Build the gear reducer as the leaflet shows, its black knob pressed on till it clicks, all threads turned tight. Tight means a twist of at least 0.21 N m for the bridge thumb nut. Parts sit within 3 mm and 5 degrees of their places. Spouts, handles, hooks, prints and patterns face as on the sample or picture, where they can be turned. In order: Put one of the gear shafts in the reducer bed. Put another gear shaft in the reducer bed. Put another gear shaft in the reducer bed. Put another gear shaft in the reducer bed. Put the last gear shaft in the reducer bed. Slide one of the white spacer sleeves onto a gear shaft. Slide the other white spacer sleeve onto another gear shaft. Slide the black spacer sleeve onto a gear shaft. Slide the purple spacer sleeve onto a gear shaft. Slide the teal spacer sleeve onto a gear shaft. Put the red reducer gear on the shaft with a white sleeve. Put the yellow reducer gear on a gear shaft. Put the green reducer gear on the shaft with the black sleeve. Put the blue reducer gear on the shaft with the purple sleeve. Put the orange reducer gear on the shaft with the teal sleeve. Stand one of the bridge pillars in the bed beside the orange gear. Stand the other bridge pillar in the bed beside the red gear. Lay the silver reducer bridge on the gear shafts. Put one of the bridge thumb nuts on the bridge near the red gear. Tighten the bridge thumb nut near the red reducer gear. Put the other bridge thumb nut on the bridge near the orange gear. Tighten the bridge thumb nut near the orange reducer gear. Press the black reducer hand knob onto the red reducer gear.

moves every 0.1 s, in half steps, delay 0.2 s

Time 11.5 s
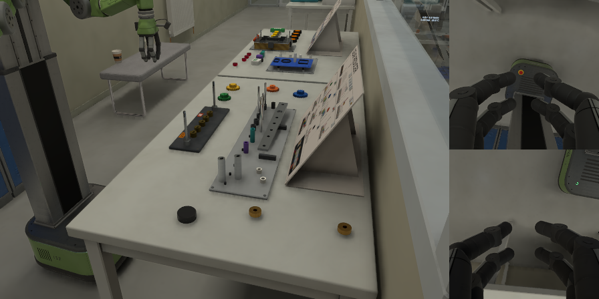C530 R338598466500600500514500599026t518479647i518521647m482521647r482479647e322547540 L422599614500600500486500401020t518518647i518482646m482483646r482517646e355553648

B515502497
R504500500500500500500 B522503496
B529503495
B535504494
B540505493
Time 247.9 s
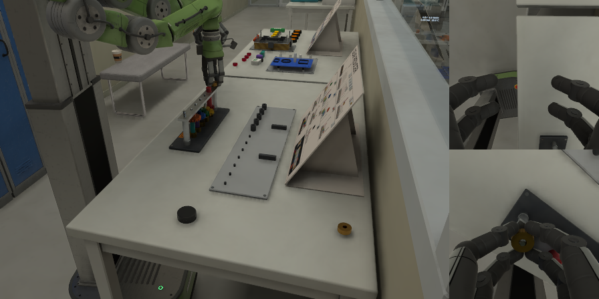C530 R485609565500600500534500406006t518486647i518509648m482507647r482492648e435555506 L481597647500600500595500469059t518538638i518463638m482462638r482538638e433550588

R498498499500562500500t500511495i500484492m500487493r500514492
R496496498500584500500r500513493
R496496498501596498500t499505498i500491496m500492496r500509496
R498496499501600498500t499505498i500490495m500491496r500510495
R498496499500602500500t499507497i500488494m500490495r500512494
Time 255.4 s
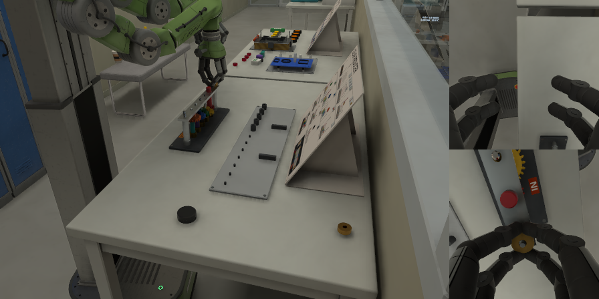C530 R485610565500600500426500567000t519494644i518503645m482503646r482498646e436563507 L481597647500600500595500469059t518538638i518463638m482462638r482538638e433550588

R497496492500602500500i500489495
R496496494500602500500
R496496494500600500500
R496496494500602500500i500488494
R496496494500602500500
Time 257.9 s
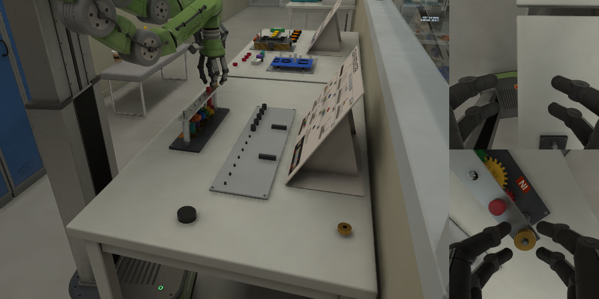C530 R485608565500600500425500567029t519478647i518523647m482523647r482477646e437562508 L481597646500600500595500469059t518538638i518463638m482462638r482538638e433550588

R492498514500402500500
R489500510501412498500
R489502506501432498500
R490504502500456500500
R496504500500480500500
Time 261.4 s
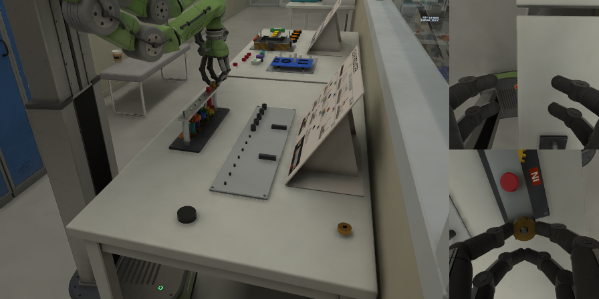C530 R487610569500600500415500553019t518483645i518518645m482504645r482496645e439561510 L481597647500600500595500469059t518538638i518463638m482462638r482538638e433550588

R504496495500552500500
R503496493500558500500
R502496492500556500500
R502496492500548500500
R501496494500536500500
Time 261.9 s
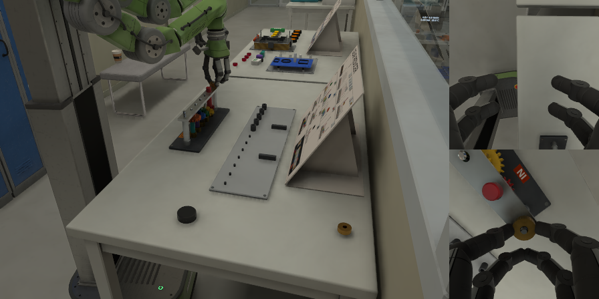C530 R489609567500600500446500584019t517483645i518518645m482504645r482496645e439562510 L481597647500600500595500469059t518538638i518463638m482462638r482538638e433550588

R499496497500520500500
hold
R498496499500504500500
Rt503540473i499445453
R496496498500504500500i499445453
R497496497500510500500i498445453
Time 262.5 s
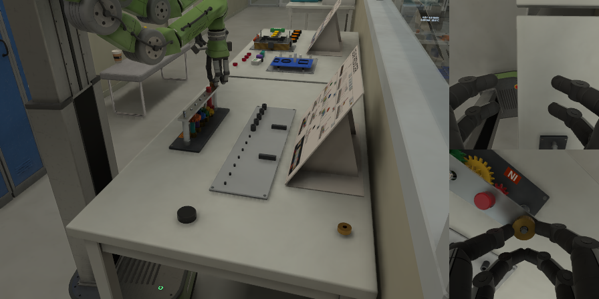C530 R489609567500600500464500593020t516483645i518518645m482504645r482496645e439563509 L481597646500600500595500469059t518538638i518463638m482462638r482538638e433550588

R497496497500520500500i498445453
R498496495500528500500i498445452
R498496495500532500500i498445453
R492498494499530502500i498445452
R487496494499522502500t500540473i498446454
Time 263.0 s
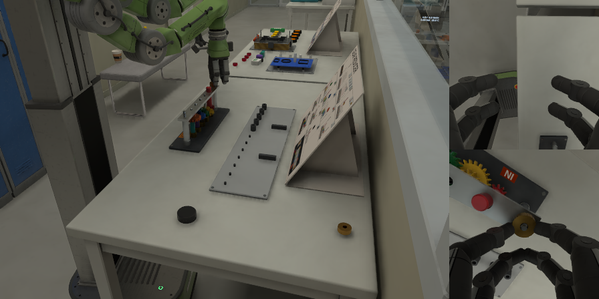C530 R490609566501600500480500598018t518483645i518517645m482504645r482496645e439563509 L481597647500600500595500469059t518538638i518463638m482462638r482538638e433550588

R487496494499514502500i498446454
Ri498446454
Ri498446454
Rt502540473i498446454
Rt502532482i498454469m500458465r500542464
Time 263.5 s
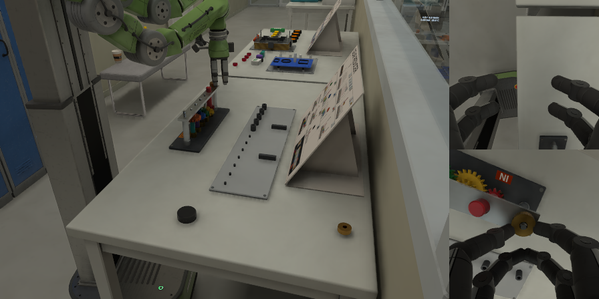C530 R490609566501600500490500600018t517483645i518517645m482504645r482496645e439564509 L481597647500600500595500469059t518538638i518463638m482462638r482538638e433550588

R487498499499496502500t501512495i499482493m500483491r500517491
R487498499499494502500t500499500i500500501m500500501r500500501
R489498499499494502500t500499500i500501500m500501500r500499500
R490498498499494502500t500499499i500501499m500501499r500499499
Rt500500499i500501499m500501499r500499499
R496502498500500500500t501497500i500504500m500506500r500494500
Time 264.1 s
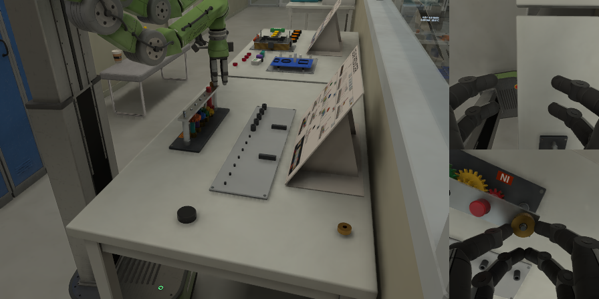C530 R490609566500600500487500599024t516479646i518519646m482507646r482493646e439563509 L481597646500600500595500469059t518538638i518463638m482462638r482538638e433550588

Rt501494501i500505501m500512501r500488501
Rt502493501i500505501m500514501r500486501
Rt501497501i500502501
Rt501501500i500498500r500494500
R497498497t500503500
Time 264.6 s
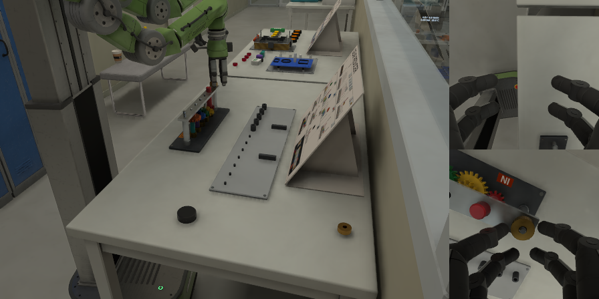C530 R489609566500600500486500599036t518473646i518525646m482519646r482481646e439563509 L481597647500600500595500469059t518538638i518463638m482462638r482538638e433550588

R497500497t500504500i500498500m500501500
Rm500501500
hold
hold
R499484497
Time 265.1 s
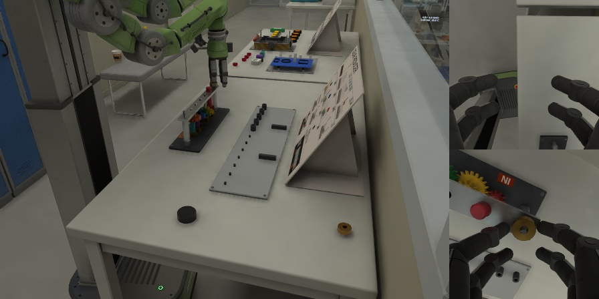C530 R489609566500600500486500599030t518477646i518523647m482523646r482477646e439563509 L481597647500600500595500469059t518538638i518463638m482462638r482538638e433550588

R500470491
R500462476501502498500
R501462459500506496500t500497500i500503500m500503500r500497500
R502470442499508493500
R504482434499510493500r500497500
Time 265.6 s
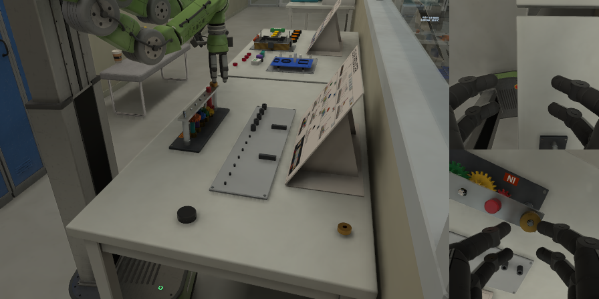C530 R490602561502600500488500599031t518477646i518523647m482523646r482477646e438563506 L481597647500600500595500469059t518538638i518463638m482462638r482538638e433550588

R504492434499510493500
R505498436499508493500
R506502428497510492500
R508504416498512490500
R507504402498514490500
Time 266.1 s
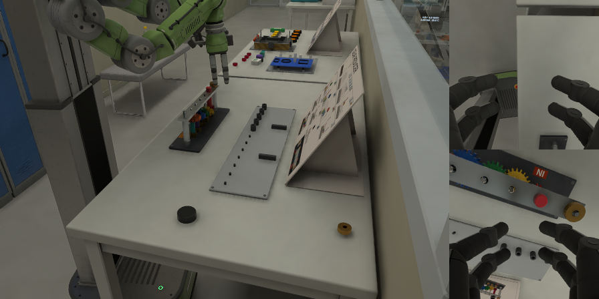C530 R492600545508600500495500600036t518474646i518526647m482526646r482474646e434565498 L481597646500600500595500469059t518538638i518463638m482462638r482538638e433550588

R509504394497514488500
R510504392497514488500
R511504390497516488500
R511506390497516488500
R510506392497516488500
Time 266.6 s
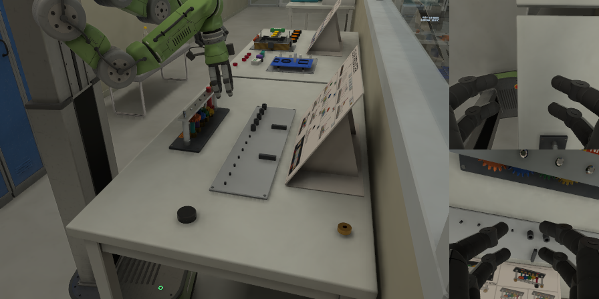C530 R495601514520598497510501599036t518474646i518526647m482526646r482474646e421571483 L481596646500600500595500469059t518538638i518463638m482462638r482538638e433550588

R510504392497516488500
R510504392497514488500
R514504392497516488500
R522504394497516488500
R532504396495516487500
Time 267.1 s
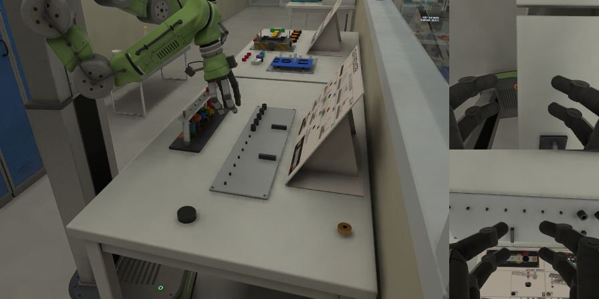C530 R499602485530595492525501597036t518474646i518526647m482526646r482474646e411574477 L481597646500600500595500469059t518538638i518463638m482462638r482538638e434550588

R542506403495516487500
R553506408492516488500
R560504411492516488500
R566502414492516488500
R567504416492516488500
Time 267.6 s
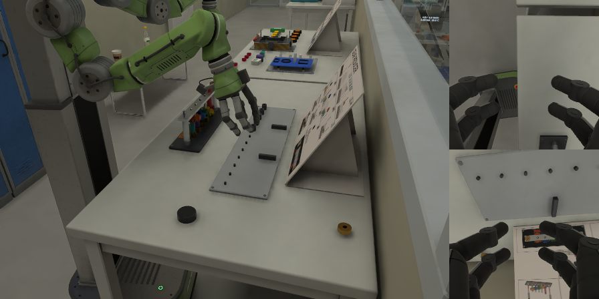C530 R512604458538591483539501592036t518474646i518526647m482526646r482474646e417575476 L481597646500600500595500469059t518538638i518463638m482462638r482538638e433550588

R567504416492514488500
R567502416492514488500
R567502416492516488500
R567502416492516488500
R569502417492516488500
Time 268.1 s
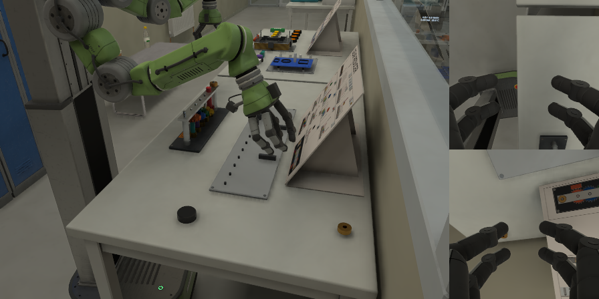C530 R529605437543586473550502586036t518474646i518526647m482526646r482474646e429574473 L481597646500600500595500469059t518538638i518463638m482462638r482538638e433550588

R569504417494516489500
R567504416494514489500
R567506416492514488500
R564518424492514488500
R554534435494512489500
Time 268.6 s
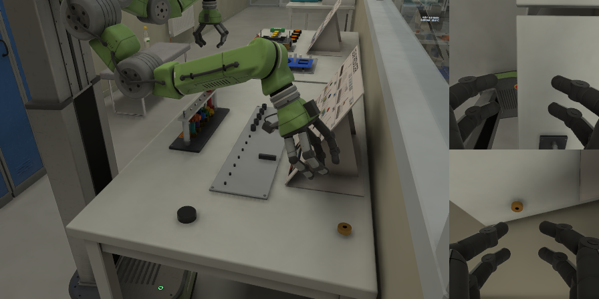C530 R550606411547579460564501577036t518474646i518526647m482526646r482474646e448568463 L481596646500600500595500469059t518538638i518463638m482462638r482538638e433550588

R539548454497508492500
R526558472498506495500
R513558486
R504552495
R502540501499500497500
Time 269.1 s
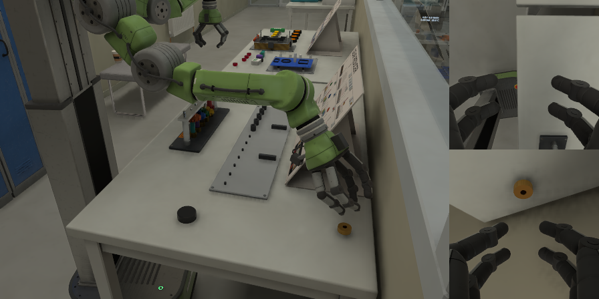C530 R559620399548575454569500572036t518474646i518526647m482526646r482474646e458562457 L481596646500600500595500469059t518538638i518463638m482462638r482538638e433550588

R499526502
R497512501
hold
hold
hold
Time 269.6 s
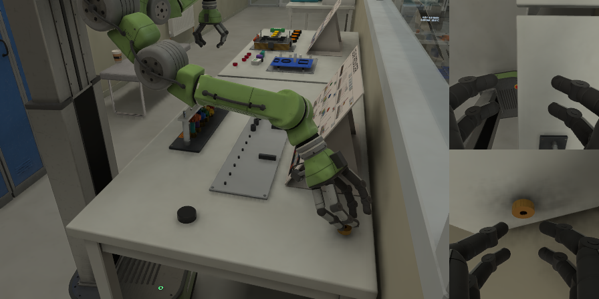C530 R560626399549574454569500572036t518474646i518526647m482526646r482474646e460561457 L481596646500600500595500469059t518538638i518463638m482462638r482538638e433550588

hold
R499498502
hold
R499498502
hold
R497498501
hold
R496502500
R494510499499500502500
R493518501
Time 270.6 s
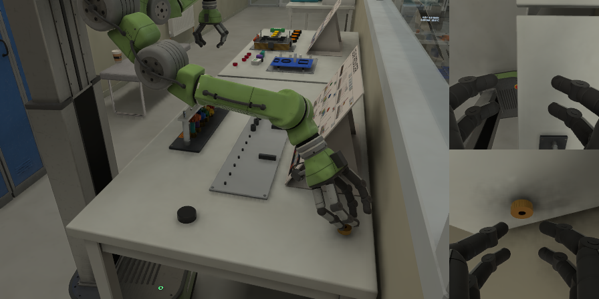C530 R560626400549574454569500572036t518474646i518526647m482526646r482474646e460561457 L481596646500600500595500469059t518538638i518463638m482462638r482538638e433550588

R496520500
R497522501t500505500i500494500m500495500r500505500
R498516499t500510500i500489500m500489500r500511500
R497508501t500511500i500488500m500488500r500512500
Rt500501500i500496499m500497499r500503499e503506499
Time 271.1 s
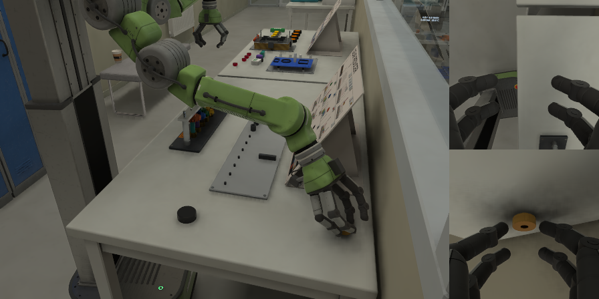C530 R559632400548574453569500572031t518477646i518523647m482524647r482476646e461560456 L481596646500600500595500469059t518538638i518463638m482462638r482538638e433550588

Rt500503497i500492496m500496497r500504497
Rt500507496i500487494m500493496r500507496
hold
R498500499t500510497m500493498r500507498
hold
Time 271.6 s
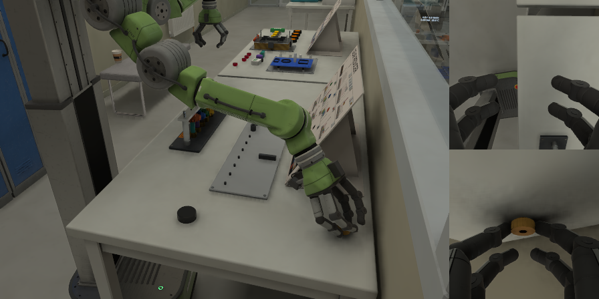C530 R559632400548574454569500572023t518479646i518519646m482512644r482488644e461561456 L481596646500600500595500469059t518538638i518463638m482462638r482538638e433551588

Ri500489497r500502500
hold
hold
R494490504t500507498i500490497m500502501r500498501
R488480508500502500500t500504499i500494498m500506502r500494502
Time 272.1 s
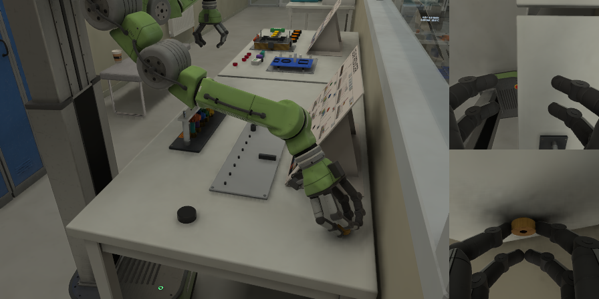C530 R559632400548574453569500572023t518480646i518519646m482507642r482492643e461561456 L481596646500600500595500469059t518538638i518463638m482462638r482538638e433551588

R476476518500504500500i500493498
R464482532500506500500r500496501
R457490537501506498500t500505498m500501500r500499500
R454494538501506498500t500507498i500491497m500499499r500502499
R451496539500506500500i500490497m500497499r500503499
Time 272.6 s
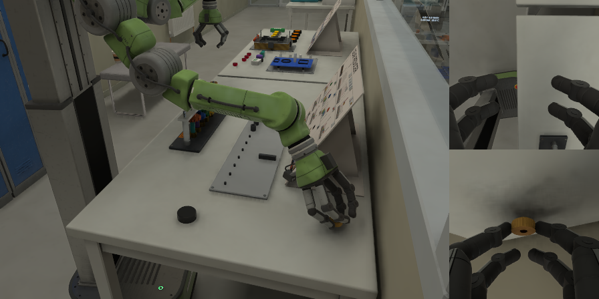C530 R554629404546575453571500570024t518480646i518520646m482513644r482487644e454567460 L481596646500600500595500469059t518538638i518463638m482462638r482538638e433551588

R450498541498506499500t500508498i500489497m500496499r500504499
R457500535498506499500t500509497i500487496m500496499r500504498
R464500532500506500500m500497499
R465502528500506500500r500502499
R465506528500504500500
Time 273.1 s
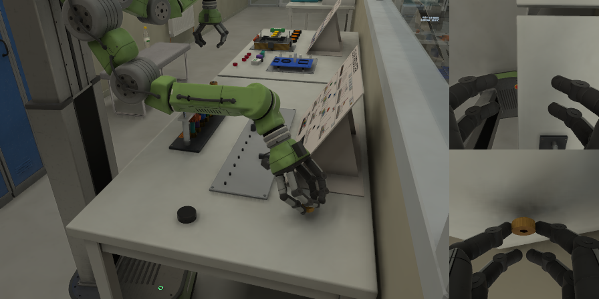C530 R541628415544574449575500566023t518480646i518519646m482509643r482491643e438575469 L481596646500600500595500469059t518538638i518463638m482462638r482538638e433551588

R476508520
R490508508500502500500
hold
hold
hold
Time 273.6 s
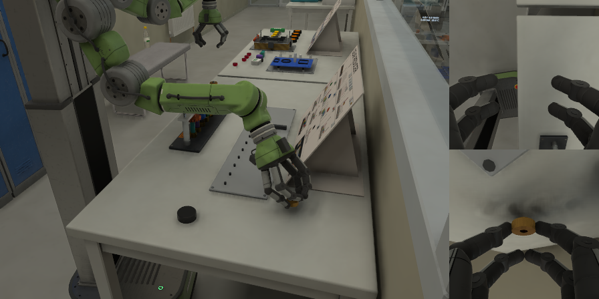C530 R535630420543574448577500563023t518480646i518519646m482508642r482492642e434576471 L481596646500600500595500469059t518538638i518463638m482462638r482538638e433551588

hold
R496504498
R496508498
R496508500
R496508500t500507498i500491497
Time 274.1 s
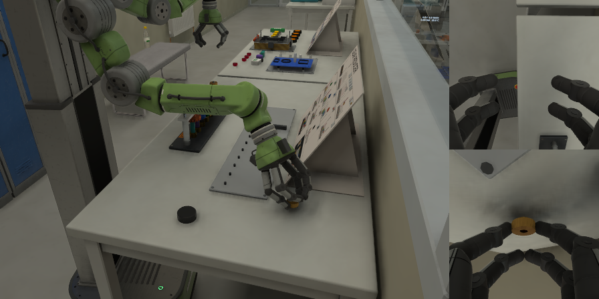C530 R535631420542574448577500563023t518480646i518519646m482508642r482492642e434576471 L481596646500600500595500469059t518538638i518463638m482462638r482538638e433551588

Rt500502499i500497499
Rt500499500i500501500m500501500r500499500
R498498499t500498500i500501500m500502500r500498500
Rt500498500i500502500m500503500r500497500
Rt500498500i500502500m500503500r500497500
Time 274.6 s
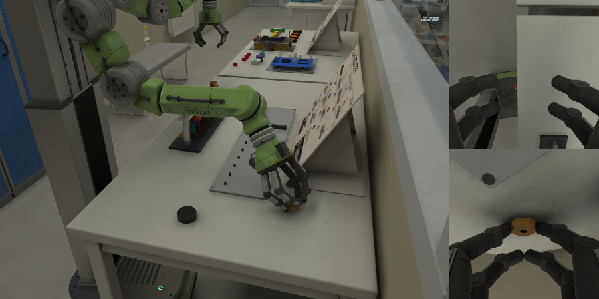C530 R534632420542574448577500563026t518479646i518521646m482508642r482492642e433577471 L481597646500600500595500469059t518538638i518463638m482462638r482538638e433551588

R498498499503500503500t500496500i500504500m500504501r500496501
R502500496513500510500t500498500i500503500m500509502r500491502
R503500493524500520500m500510503r500490503
R503500493529500524500m500509503r500491503
R505502494530500525500m500507502r500493502
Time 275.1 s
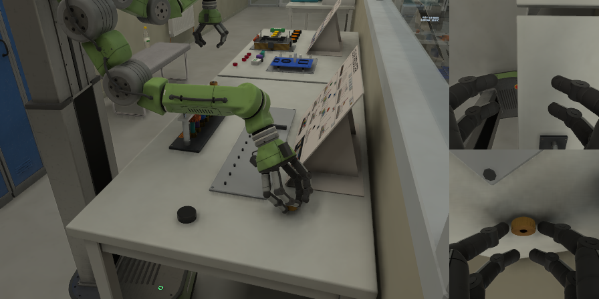C530 R535633420538580453577500563033t518475646i518524646m482515644r482485643e435576470 L481596646500600500595500469059t518538638i518463638m482462638r482538638e433551588

R503502493530500525500
R502502495530500525500r500497501
R502504495530500525500
R502504495530500525500
R501504494530500525500
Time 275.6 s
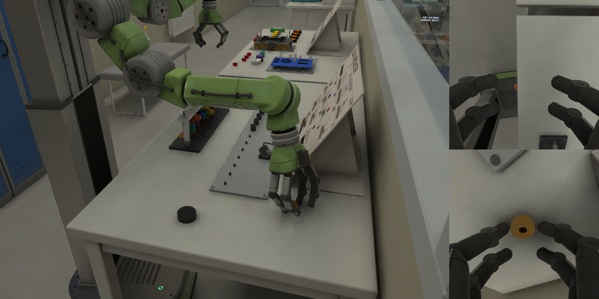C530 R536634419515597481577500564033t518475646i518525646m482524646r482476646e455565459 L481596646500600500595500469059t518538638i518463638m482462638r482538638e433551588

R501502494528500521500
R499500497518500513500
hold
Rm500501500
hold
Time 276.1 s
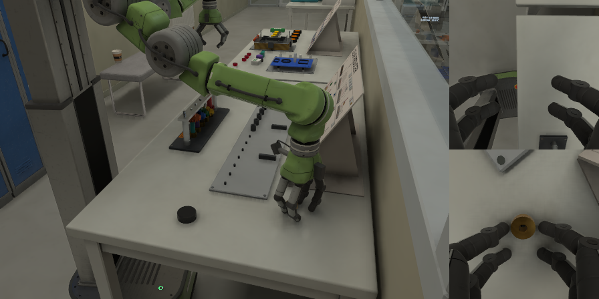C530 R536635419500600501577500564033t518475646i518525646m482524646r482476647e468552450 L481596646500600500595500469059t518538638i518463638m482462638r482538638e433551588

hold
hold
R499500502497500501500t500505500i500495500m500496500r500505500
R497500501t500511500i500489500m500490500r500511500
Rt500508500i500492500m500492500r500508500
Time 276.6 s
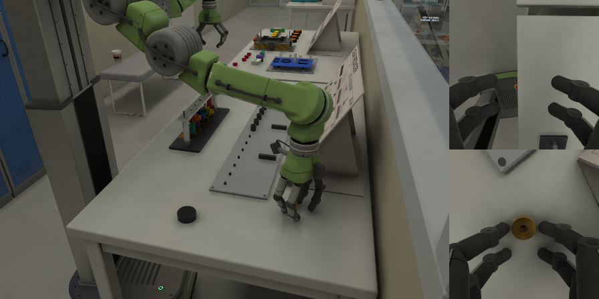C530 R536635419500600500577500564033t518475646i518525646m482525646r482476647e468551450 L481596646500600500595500469059t518538638i518463638m482462638r482538638e433551588

Rt500501499i500497498m500497499r500503498
Rt500503497i500491496m500496498r500505497
R497500501t500506497i500488495m500493497r500507496
Rt500507497i500490496m500494497
Rt500510497i500488497m500493498r500507498
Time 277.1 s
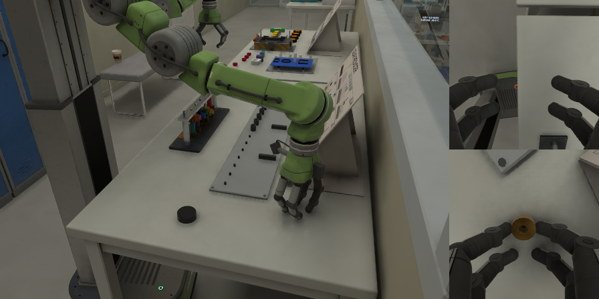C530 R536635419499600500577501564024t518480646i518520646m482516645r482486645e468552450 L481596646500600500595500469059t518538638i518463638m482462638r482538638e433551588

hold
hold
Ri500487496m500499500r500501500
hold
hold
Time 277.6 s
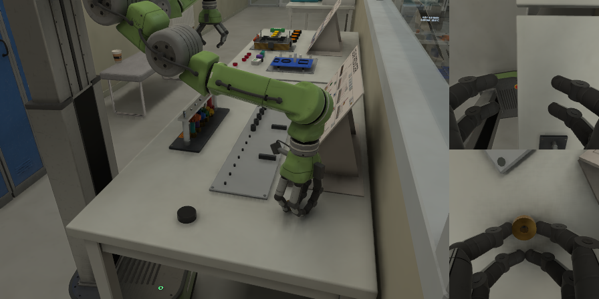C530 R536635419499600500577501564023t518481646i518520646m482508643r482493642e468552450 L481596646500600500595500469059t518538638i518463638m482462638r482538638e433551588

R497486503
R494472504500496500500
R488462512500486500500
R478458523500476500500
R470464532500468500500
R466474535500464500500
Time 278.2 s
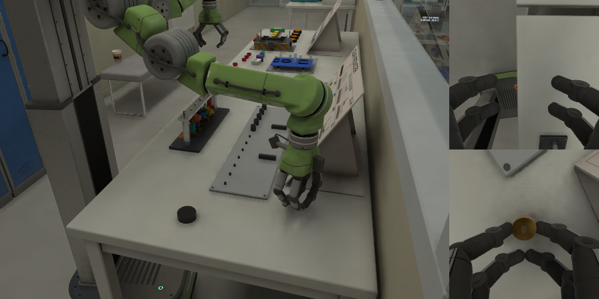C530 R534629421499600499572501569023t518481646i518520646m482508643r482493642e463557453 L481596646500600500595500469059t518538638i518463638m482462638r482538638e433551588

R468482536502464501500
R469486534502464501500
R465486539500456500500
R456484548500448500500
R447482557501440503500
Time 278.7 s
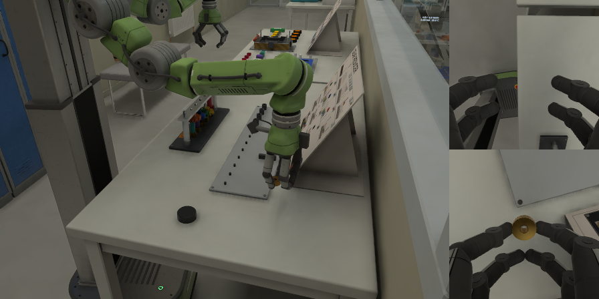C530 R527624429500600500549500587023t518481646i518520646m482508643r482493642e455563459 L481596646500600500595500469059t518538638i518463638m482462638r482538638e433551588

R443480562501434503500
R444478565500432500500
R444478565500432500500
R443480562501432503500
R443480562501434503500
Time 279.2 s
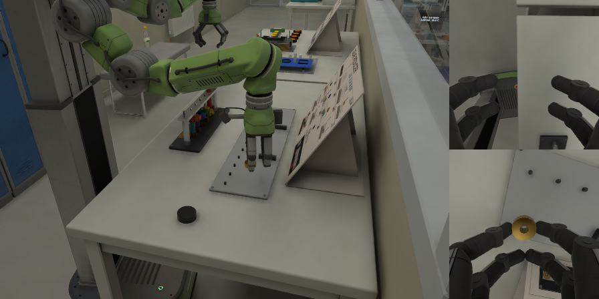C530 R513619445501600499493501600023t518481646i518520646m482508643r482493642e440569468 L481596646500600500595500469059t518538638i518463638m482462638r482538638e433551588

R445480563501434503500
R445480563501432503500
R443480562502432501500
R443480562502432501500
R445480563502432501500
